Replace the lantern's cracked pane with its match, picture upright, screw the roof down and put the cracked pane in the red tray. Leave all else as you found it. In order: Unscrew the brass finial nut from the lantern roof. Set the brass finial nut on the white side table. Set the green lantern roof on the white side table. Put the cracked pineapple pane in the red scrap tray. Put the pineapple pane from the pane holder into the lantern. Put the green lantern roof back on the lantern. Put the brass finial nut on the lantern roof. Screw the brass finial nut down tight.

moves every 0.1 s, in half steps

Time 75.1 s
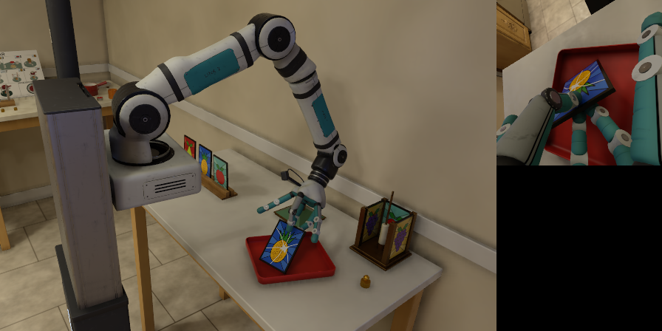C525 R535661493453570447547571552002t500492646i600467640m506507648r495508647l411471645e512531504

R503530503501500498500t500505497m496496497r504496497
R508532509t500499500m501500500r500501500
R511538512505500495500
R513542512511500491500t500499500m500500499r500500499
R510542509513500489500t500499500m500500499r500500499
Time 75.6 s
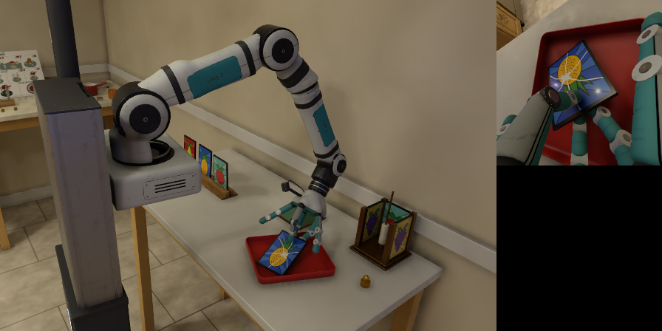C525 R538671496456575451551566555007t500491646i600467640m508510648r493510648l411471645e514538506

R507538506514500487500t500497500m501501499r499501499
R506528508515500484500t500492500i504499497m504505498r496504499l492498496
R508518509517500484500t500487500i508498493m506508497r494506498l487496492
R511508512520500483500t500486500m506508497r493507498l487496492
R515502515520498483500t500495500i506498495m504505499l487496491
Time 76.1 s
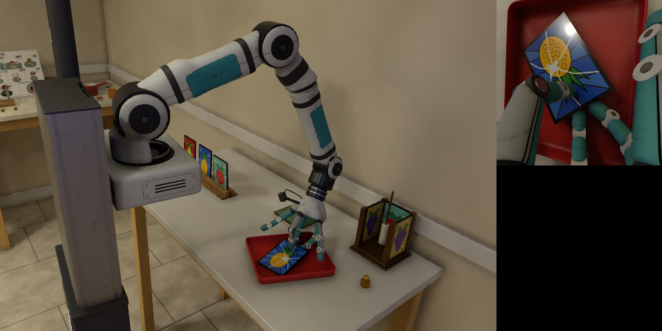C525 R541678499467587463558550564029t500476646i603467637m513518645r487518645l398467638e514536504

R515498515520500481500t500501501m500501501r497504500l489496492
R513496514523500479500m499499502r501500501l492497493
R510496509518500482500i509497492r502498501
R505496505512500489500l497499497
R501498502m499499500
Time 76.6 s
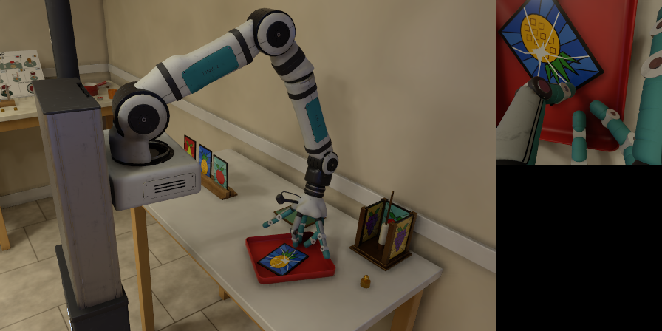C525 R544678503479595475564532570028t500479647i610464632m513518647r487518646l390464632e511528501

R500498500502500499500i503499497
hold
hold
R499490498
R496478499
R489462509
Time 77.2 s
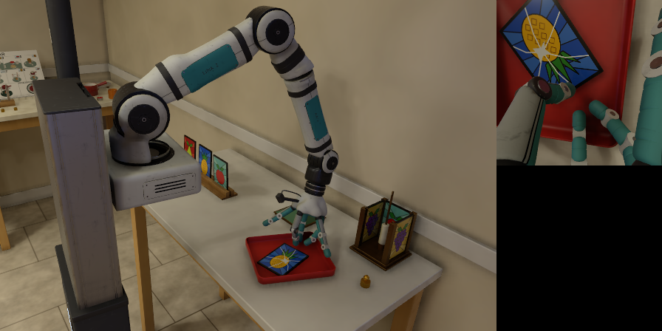C525 R544676503480595476564531570027t500479647i611464631m512517647r487517646l389464631e510526500

R480452526502500499500
R465450548503502497500
R452456565504504495500t500501500m499499500r501499500
R443460577504504495500t500503499i501500499m498498499l499500499
R440462580505504495500t500501500i502499498m500499500l497499498
